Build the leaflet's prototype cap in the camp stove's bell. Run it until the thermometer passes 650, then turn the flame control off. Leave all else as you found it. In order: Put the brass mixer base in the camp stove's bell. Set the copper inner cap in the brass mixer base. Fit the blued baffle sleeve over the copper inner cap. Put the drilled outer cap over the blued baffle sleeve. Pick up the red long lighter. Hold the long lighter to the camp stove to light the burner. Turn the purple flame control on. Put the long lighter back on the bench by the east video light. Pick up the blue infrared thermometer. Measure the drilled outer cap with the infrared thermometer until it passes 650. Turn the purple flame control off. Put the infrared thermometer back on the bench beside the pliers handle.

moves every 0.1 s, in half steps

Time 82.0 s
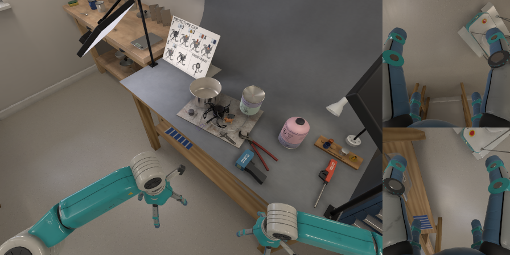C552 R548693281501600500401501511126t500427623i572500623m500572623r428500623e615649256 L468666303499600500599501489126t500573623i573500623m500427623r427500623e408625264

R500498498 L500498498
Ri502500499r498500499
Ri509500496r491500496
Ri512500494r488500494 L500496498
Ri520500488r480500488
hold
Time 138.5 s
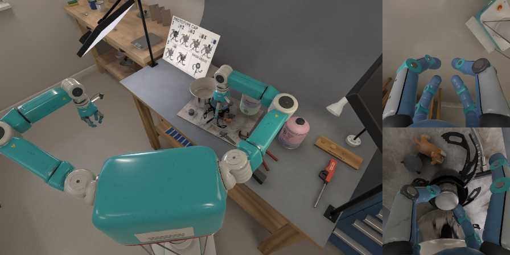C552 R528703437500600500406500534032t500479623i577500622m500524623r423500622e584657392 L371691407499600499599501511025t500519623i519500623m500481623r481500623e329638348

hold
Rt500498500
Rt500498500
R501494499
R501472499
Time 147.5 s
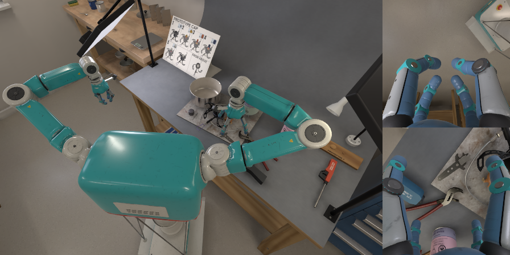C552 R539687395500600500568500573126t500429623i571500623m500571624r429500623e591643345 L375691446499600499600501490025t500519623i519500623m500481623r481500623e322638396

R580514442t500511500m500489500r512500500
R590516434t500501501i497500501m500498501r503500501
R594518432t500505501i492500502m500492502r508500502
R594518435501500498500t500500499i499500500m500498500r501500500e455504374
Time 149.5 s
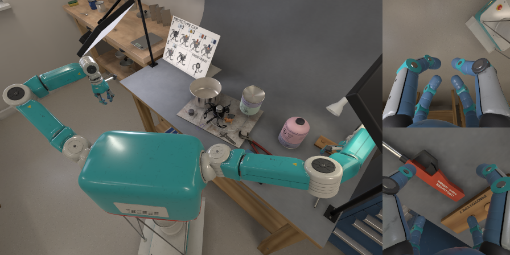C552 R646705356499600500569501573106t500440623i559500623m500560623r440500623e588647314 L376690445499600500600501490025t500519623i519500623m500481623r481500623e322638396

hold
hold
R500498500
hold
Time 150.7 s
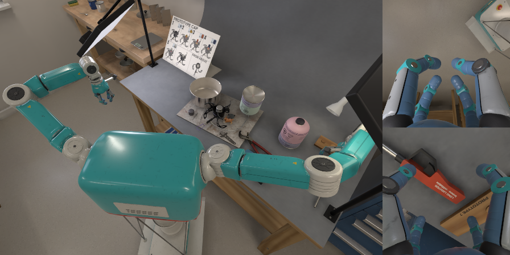C552 R647709356500600500569500573106t500440623i560500623m500560623r440500623e588647314 L375690445499600500600501490025t500519623i519500623m500481623r481500623e322638396

R499544497
R499538497
R500530500
R500522500
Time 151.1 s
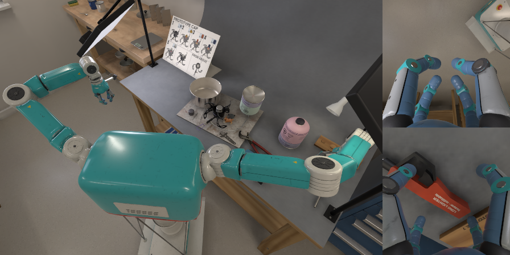C552 R646717356500600500568499573106t500440623i560500623m500560623r440500623e589648315 L376690445499600500600501490025t500519623i519500623m500481623r481500623e322638396

R501516498
R499508497
hold
hold
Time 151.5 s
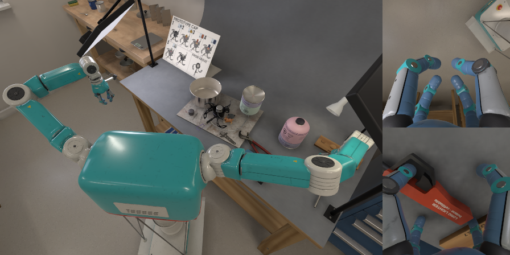C552 R646720356500600500568499573106t500440623i560500623m500560623r440500623e589648315 L375690445499600500600501490025t500519623i519500623m500481623r481500623e322638396

Rt500506500i496500500m500495500r504500500
Rm500494500
Ri496500500r504500500
Ri495500500m500494500r504500500
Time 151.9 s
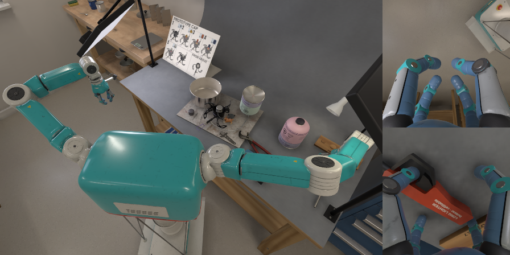C552 R646720356500600500568499573096t500446623i556500623m500555623r444500623e589648315 L375690445499600500600501490025t500519623i519500623m500481623r481500623e322638396

Rm500494500r505500500
Rt500501500i495500500m500494500
Rt500503500i495500500m500499500r505500500
Rt500498500i495500500r505500500
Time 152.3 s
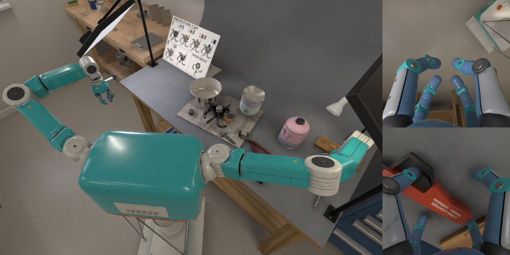C552 R646720355500600500568499573092t500446623i551500623m500551623r448500623e589648315 L375690445499600500600501490025t500519623i519500623m500481623r481500623e322638396

Ri495500500r505500500
Ri495500500r505500500
Ri495500500r505500500
Ri495500500r505500500
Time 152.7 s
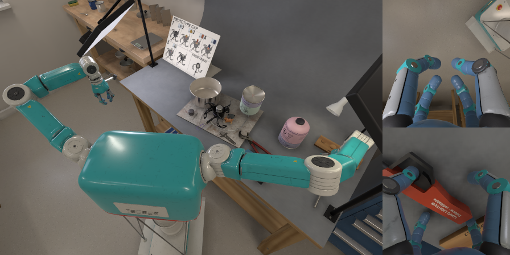C552 R646720356500600500568499573094t500444623i545500623m500552623r454500623e589648315 L375690445499600500600501490025t500519623i519500623m500481623r481500623e322638396

Ri495500500r505500500
Ri495500500r505500500
Ri495500500r505500500
Ri495500500r505500500
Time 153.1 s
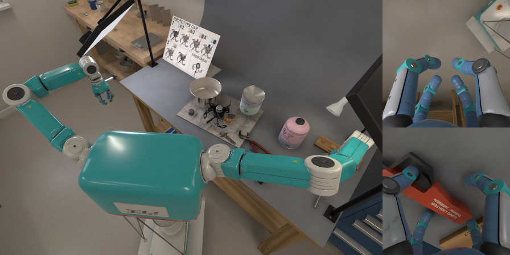C552 R646720356500600501568499573094t500444623i540500623m500552623r460500623e589648315 L375690445499600500600501490025t500519623i519500623m500481623r481500623e322638396

Ri495500500r505500500
Ri495500500r505500500
Ri495500500r505500500
Ri495500500r505500500
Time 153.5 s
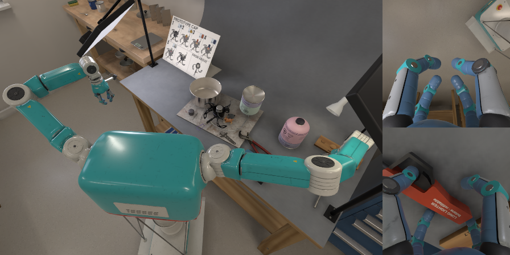C552 R646720356500600501568499573094t500444623i535500623m500552623r465500623e589648315 L375690445499600500600501490025t500519623i519500623m500481623r481500623e322638396

Ri495500500r505500500
Ri495500500r505500500
Ri495500500r505500500
Ri495500500r505500500
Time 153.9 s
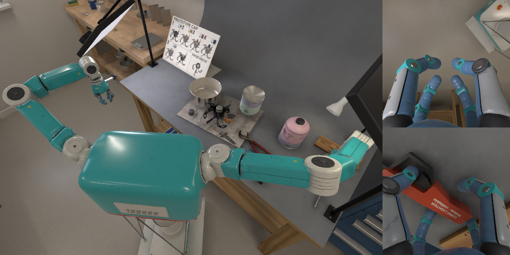C552 R646720356500600501568499573094t500444623i529500623m500552623r470500623e589648315 L375690445499600500600501490025t500519623i519500623m500481623r481500623e322638396

Ri495500500r505500500
Ri495500500r505500500
Ri495500500r505500500
Ri494500500r506500500
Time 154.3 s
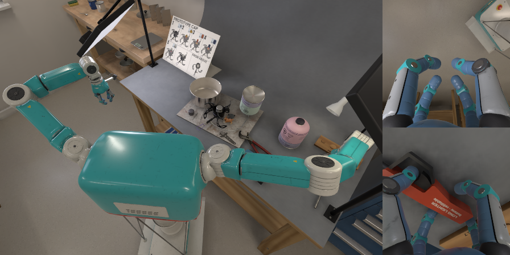C552 R646720356500600501568499573094t500444623i524500623m500552623r476500623e589648315 L375690445499600500600501490025t500519623i519500623m500481623r481500623e322638396

Ri494500500r506500500
Ri494500499r506500499
Ri497500499r501500499
Rt500509500i494500497m500493500r506500497
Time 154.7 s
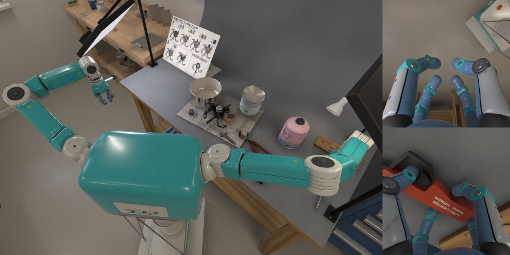C552 R646720356500600501568499573094t500444623i520500624m500552623r479500624e589648315 L375690445499600500600501490025t500519623i519500623m500481623r481500623e322638396

hold
hold
hold
hold
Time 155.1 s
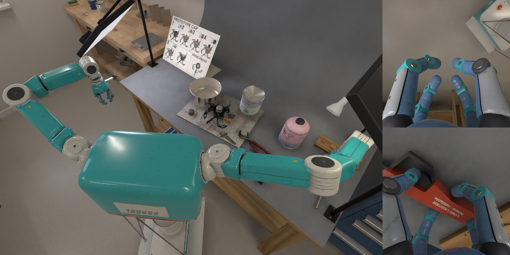C552 R646720356500600501568499573089t500447623i519500623m500550623r479500623e589648315 L375690445499600500600501490025t500519623i519500623m500481623r481500623e322638396

hold
hold
hold
R498496499
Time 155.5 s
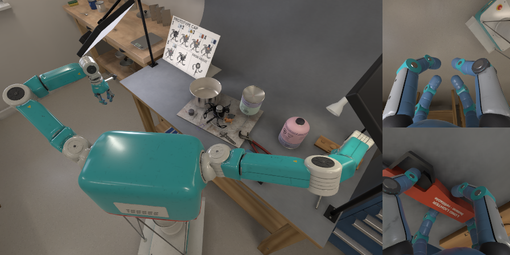C552 R646720356500600501568499573089t500447623i519500623m500550623r479500623e589648315 L375690445499600500600501490025t500519623i519500623m500481623r481500623e322638396

hold
hold
hold
R501472498
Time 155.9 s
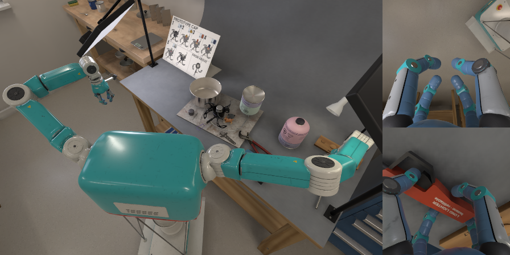C552 R646720356500600501568499573089t500447623i519500623m500550623r479500623e589648315 L375690445499600500600501490025t500519623i519500623m500481623r481500623e322638396

R497444498
R477426502
R455418511e484494466
R429422518e479494458
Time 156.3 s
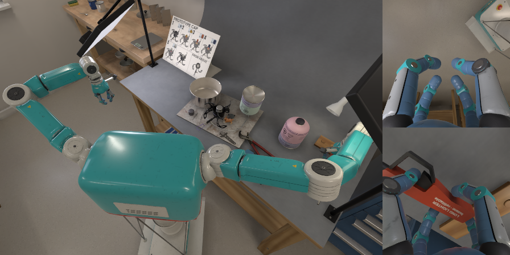C552 R641706357501600501568499573089t500447623i519500623m500550623r479500623e586646310 L375690445499600499600501490025t500519623i519500623m500481623r481500623e322638396

R409432522499500502500i495501498r506501498e477492459
R404436523t500505500i495501498m500494500r506501498e480492465
R403438525i495501498r506501498e482496472
R403438528i495501498r506501498
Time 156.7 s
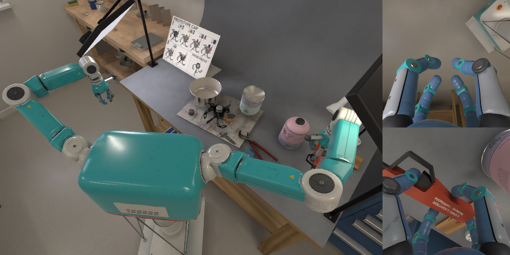C552 R621691362501600500568499573089t500447623i519500623m500550623r479500623e581645302 L375690445499600500600501490025t500519623i519500623m500481623r481500623e322638396

R406438532i495501498r506501498
R409440546i495501498r506501498
R413448558i495501498r506501498
R412456567i495502498r506502498
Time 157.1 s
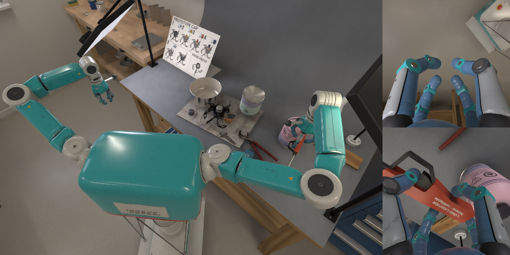C552 R601679372501600500568499573089t500447623i519500623m500550623r479500623e582643304 L375690445499600500600501490025t500519623i519500623m500481623r481500623e322638396

R414462566i496502498r506502498
R425470556499498502500i496502498r506502498
R444478542i495502498r506502498
R469486523i495502498r506502497
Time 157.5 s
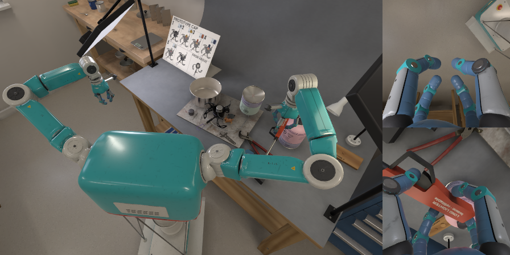C552 R585673385501600500568499573089t500447623i519500623m500550623r479500623e587641316 L375690445499600500600501490025t500519623i519500623m500481623r481500623e322638396

Ri495502499r506502498
Ri495502498r506502498
Ri495502498r506502498
Ri495502498r506502498
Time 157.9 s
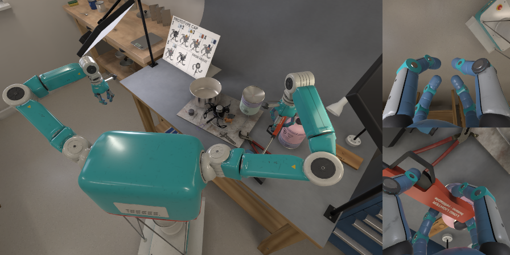C552 R584672385501600500568499573089t500447623i519500623m500550623r479500623e587641317 L375690445499600500600501490025t500519623i519500623m500481623r481500623e322638396

Ri495502498r506502498 B492500493
Ri495502499r506502498 B479500482
Ri495502499r506502498 B467501467
R500494488i495502498r506502497 L501494491 B456501455
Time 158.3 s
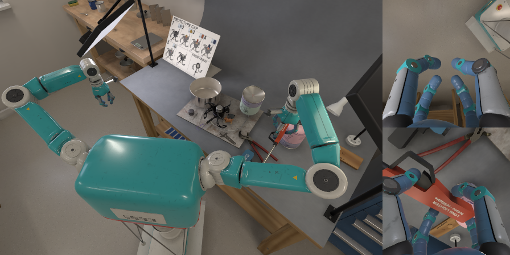C552 R584672376501600500570500572089t500447623i519500623m500550623r479500623e585641303 L377691441499600499599501488025t500519623i519500623m500481623r481500623e323638393

Ri495502498r506502498 B447501447
R499498497i495502498r506502498 L500498500 B443500441
Ri496502498r506502498 B442500436
Ri495502498r506502498 B445499434
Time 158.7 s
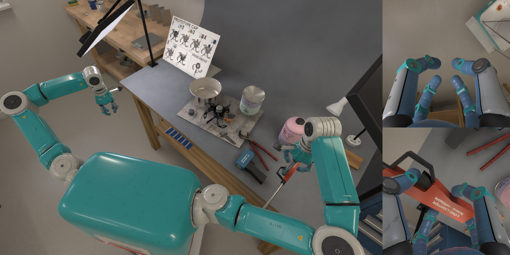C552 R583672331501600500579499562089t500447623i519500623m500550623r479500623e575641262 L387690424499600500597501474025t500519623i519500623m500481623r481500623e326638384

R501498498500502500500i495502498r506502498 B452499437
Ri495502498r506502498 B462498443
R500498504i495502498r506502498 B474498454
Ri495502498r506502498 B488498467
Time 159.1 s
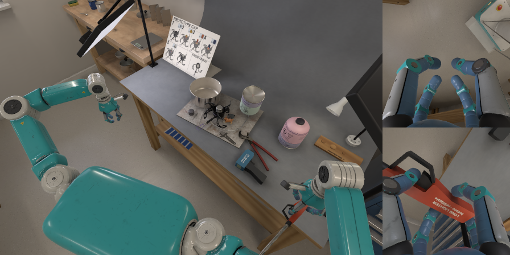C552 R581672302501600500585499553089t500447623i519500623m500550623r479500623e565641233 L394690413499600500594501465025t500519623i519500623m500481623r481500623e331638380

Ri495502498r506502498
R502500507i495502498r506502498 L501500502
R498496501500498500500i495502498r506502498 L494498498
Ri495502498r506502497
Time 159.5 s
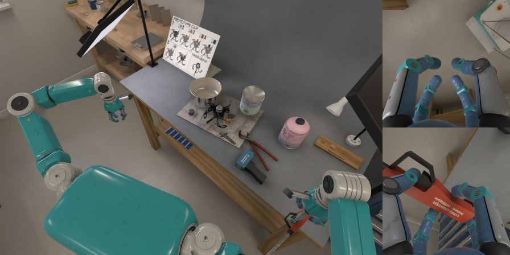C552 R581672295501600500587499550089t500447623i519500623m500550623r479500623e563641228 L399691414499600500592501461025t500519623i519500623m500481623r481500623e334638383

Ri495502498r506502497 L499496498
Ri495502498r506502498
Ri495502498r506502498
Ri495502498r506502498
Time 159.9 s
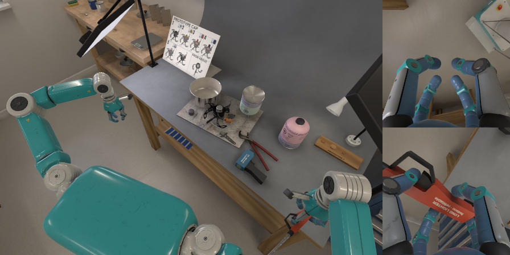C552 R581672295501600500587499550089t500447623i519500623m500550623r479500623e563641228 L399691414499600500592501461025t500519623i519500623m500481623r481500623e334638383

Ri495502498r506502498
Ri495502498r506502498 B500500500 E502500
Ri495502498r506502498 E518500
Ri495502498r506502498 E547500
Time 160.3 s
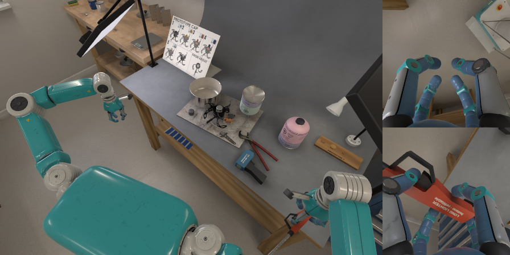C552 R581672295501600500587499550089t500447623i519500623m500550623r479500623e563641228 L399691414499600500592501461025t500519623i519500623m500481623r481500623e334638383

Ri495502498r506502498 E581500
Ri495502498r506502498 E607500
Ri495502498r506502498 E618500
Ri495502498r506502498 E609500
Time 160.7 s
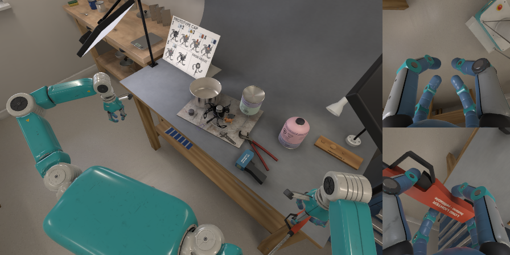C552 R581672295501600500587499550089t500447623i519500623m500550623r479500623e563641228 L399691414499600500592501461025t500519623i519500623m500481623r481500623e334638383

Ri495502498r506502498 E584500
Ri495502498r506502498
Ri495502498r506502498
Ri495502498r506502498
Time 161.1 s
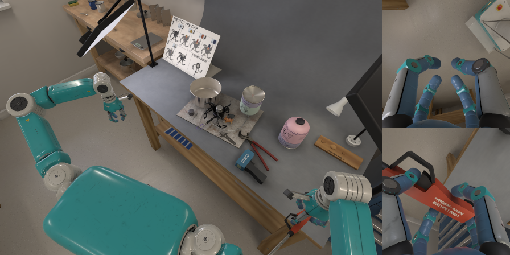C552 R581672294501600500587499550089t500447623i519500623m500550623r479500623e563641228 L399691414499600500592501461025t500519623i519500623m500481623r481500623e334638383

Ri495502498r506502498
Ri495502498r506502498
Ri495502498r506502498
Ri495502498r506502498
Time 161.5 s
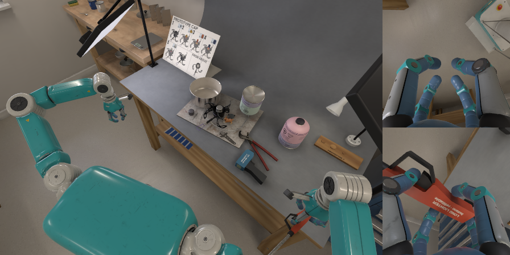C552 R581672294501600500587499550089t500447623i519500623m500550623r479500623e563641228 L399691414499600500592501461025t500519623i519500623m500481623r481500623e334638383

R497498502500494500500i495502498r506502498 L503498498502504499500
R488498515498478501500i495502498r506502497 L518500498504516495500
R478498529496460501500i495502498r506502497 L534502497507528493500
R472500538496446501500i495502498r506502498 L546504496509538492500
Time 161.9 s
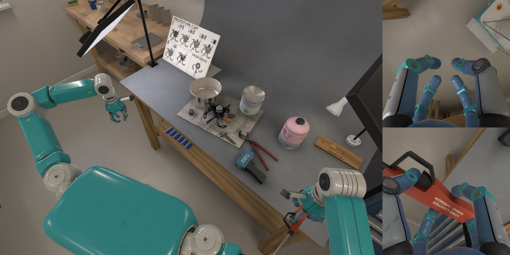C552 R579672297500600499580500559089t500447623i519500623m500550623r480500623e565641231 L402691414502600502589499453025t500519623i519500623m500481623r481500623e335638384

R469500540495438503500i495502498r506502498 L552506495512544490500
R467498541495436503500i495502498r506502498 L553504494515544490500
R466498544495436503500i495502498r506502498 L554504495516544492500
R467500544496436505500i495502498r506502498 L553504496516546492500
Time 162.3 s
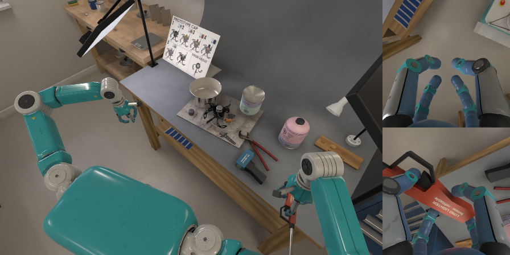C552 R571673307500600494539505592089t500447623i519500623m500550623r479500623e571642241 L416692413511599511566501425025t500519623i519500623m500481623r481500623e339639387

R468500543496436505500i495502498r506502498 L552506495516544495500
R467500541496438505500i495502498r506502498 L552504495518544495500e526500514
R467500541496438508500i495502498r506502498 L553504496520544494500e525498512
R467500541496436508500i495502498r506502498 L552504495520542494500
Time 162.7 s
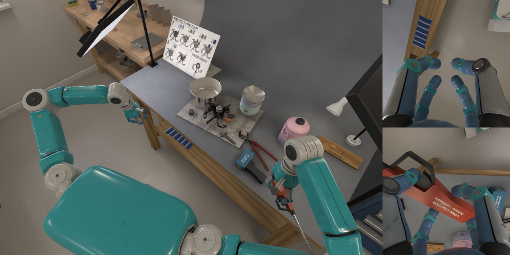C552 R565673316499600491497509600089t500447623i519500623m500550623r479500623e576643254 L426694412519597517540508409025t500519623i519500623m500481623r481500623e345639391

R468500543496436508500i495502498r506502498 L553506494519542497500
R468500543497438509500i495502498r506502498 L553506494522542497500
R468500543497438509500i495502498r506502498e506504560 L553504496523542499500
R465498542497438509500i495502498r506502498e502500561 L552504495524542501500
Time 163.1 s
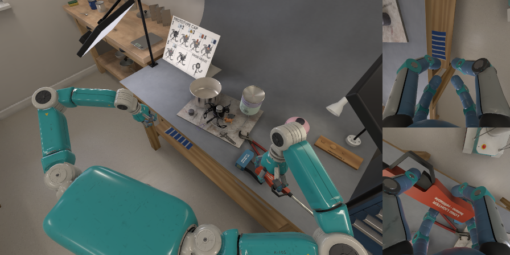C552 R558674326497599486445510583089t500447623i519500623m500550623r479500623e578645268 L440696411529592525506525403025t500519623i519500623m500481623r481500623e352641394

R465498542498436511500i495502498r506502498e498496559 L552504495524540501500
R468500543498436511500i495502498r506502498e494488552 L553506496526540500500
R467500541498438511500i495502498r506502498e488478551 L553506496527540501500
R465498542499438513500i495502498r506502498e487480549 L552504495528538503500
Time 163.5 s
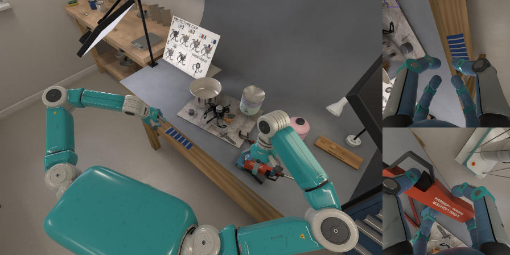C552 R550675336496598481412506548089t500447623i519500623m500550623r479500623e577642281 L452697411538587532476543413025t500519623i519500623m500481623r481500623e359642397

R467498541499438513500i495502498r506502497e484480549 L553504494528538503500
R468500543499438513500i495502498r506502497e480478549 L553504494528538503500
R466500544500438514500i495502498r506502498e479484552 L553504496531536503500
R467498541498438516500i495502498r506502498e479486552 L553504496532536505500
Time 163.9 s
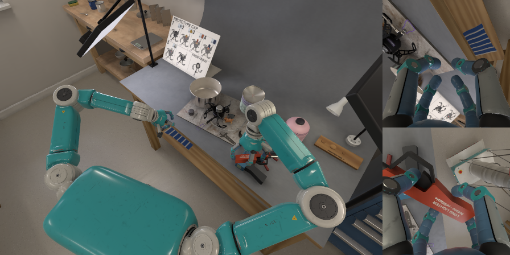C552 R543675346496597478400496502089t500447623i519500623m500550623r480500623e573638292 L464699410546580539453559435025t500519623i519500623m500480623r481500623e368643399

R467500541498438516500i495502498r506502498e475482550 L553506494532536505500
R467500541498438516500i495502498r506502498e474488551 L552506495533534507500
R465500542499438517500i495502498r506502498e471490550 L552506495534532508500
R468498543499438517500i495502498r506502498e470490549 L554502495534532508500
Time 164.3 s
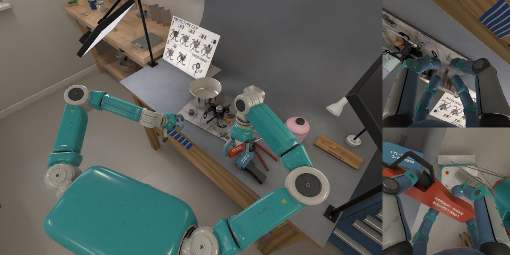C552 R537675354495596474409485462089t500447623i519500623m500550623r479500623e567635303 L475700410552573544437568462025t500519623i519500623m500480623r481500623e379644400

R469498540500438519500i495502498r506502498e469490547 L552504495534530508500
R467500541500438519500i495502498r506502498e467494548 L547508495536530507500
R467500541500440519500i495502498r506502498e463494549 L544514495537530509500
R465498542499440520500i495502498r506502498e461498547 L536520496537528512500
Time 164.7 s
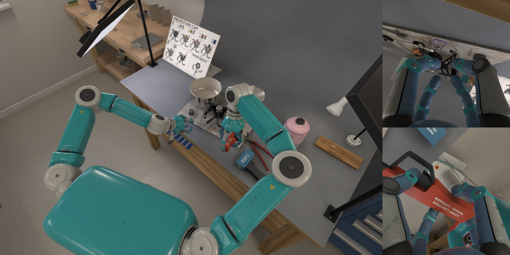C552 R529676365494595469444471422089t500447623i519500623m500550623r479500623e560633314 L487703409560563550427568501025t500519623i519500623m500480623r481500623e389646399

R469498540500442519500i495502498r506502498e464508548 L525526498535526510500
R473500532501450516500i495502498r506502498e469506537 L512530500530520509500
R481500522500464514500i495502498r506502498e473496525 L501528497523514506500
R491496511500482507500i495502498r506502498 L498512497
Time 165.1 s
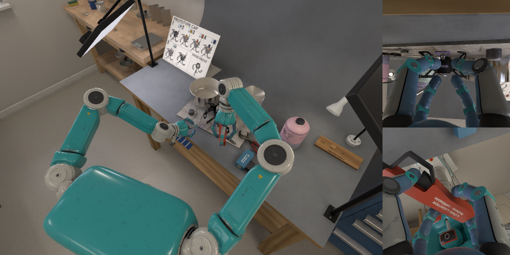C552 R523677372493594466480465408089t500447623i519500623m500550623r479500623e552634322 L491709409564555554425560528025t500519623i519500623m500480623r481500623e393649399

Ri495502498r506502498 L498500497503502501500
R499496498i495502498r506502498
Ri495502498r506502498
Ri495502498r506502498
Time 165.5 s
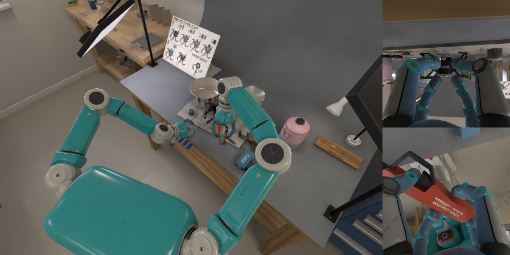C552 R523676373494594466482465408089t500447623i519500623m500550623r479500623e552633323 L491710408564555554425559529025t500519623i519500623m500480623r481500623e393650399

Ri495502498r506502498
R498496497i495502498r506502497
Ri495502498r506502497
Ri495502498r506502498
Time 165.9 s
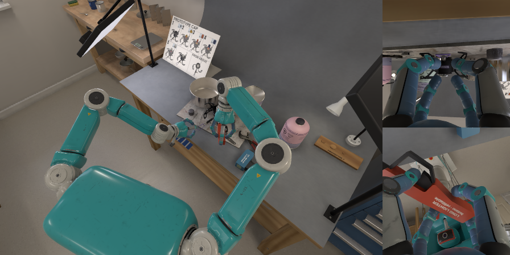C552 R523676372494594466482465408089t500447623i519500623m500550623r480500623e552633323 L491710408564555554425559529025t500519623i519500623m500480623r481500623e393650399

Ri495502498r506502498
Ri495502498r506502498
Ri494502498m500493500r507502498
R500500500t500512500i486502494m500485499r515503493 L502504499
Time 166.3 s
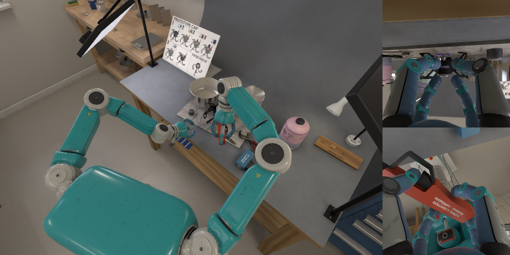C552 R523676372494594466482465408089t500447623i519500623m500550623r479500623e552633323 L491710408564555554425559529025t500519623i519500623m500480623r481500623e393650399

R502504506t500521499i477502488m500474496r524503487 L506516498
R500508512t500525497i472502483m500467493r529502482 L509524499499500498500
R500512514i472502483r529503482 L510528501
R501512516t500519497i472502482m500467492r530503481 L511522502499498498500
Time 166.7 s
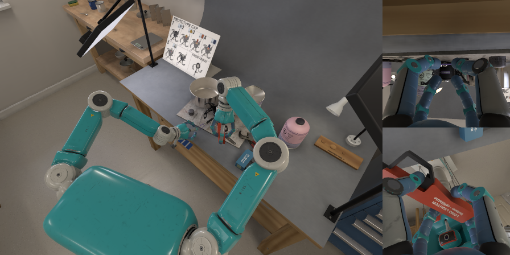C552 R523679375494594466482465408081t500453623i518500623m500548623r481500623e551635325 L493715409565554554425560529025t500519623i519500623m500480623r481500623e395654400

R503512515i472503482r530503481 L513512506
R502512513i472503482r530503481 L515504509
R500512514503500501500i472503482r529503481 L514500510
R500508514i472503482r529504482 L510498508
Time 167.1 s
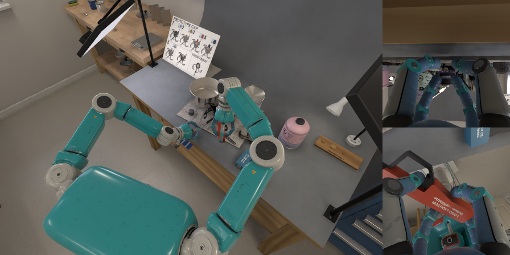C552 R524682379493594466482466408081t500453623i518500623m500547623r481500623e549637328 L496717411564554554425560528025t500519623i519500623m500480623r481500623e398656400

R499506510i472504482r529504481 L509498506
R501502504i472504482r529504481
R501500502i472504482r529504481
Ri472504482r529505482 L499496498
